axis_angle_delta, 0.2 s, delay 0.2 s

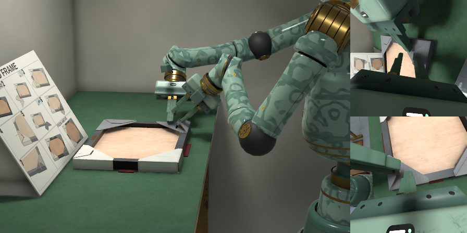R 538 94 44, -15 64 -75, 97 23 1, 0. L 501 110 69, 71 3 -71, -71 -5 -71, 30. Base. Camera -122 1662 570, 36 -88 -29, -93 -38 0

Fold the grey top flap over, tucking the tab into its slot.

right position: 0.0 0.0 -0.3; rotation: -0.95 0.32 0.05 0.3
left position: 0.3 0.2 -0.6; rotation: -0.02 -0.98 -0.22 0.1; gripper: 3.0
base: 0.0 0.0 0.0
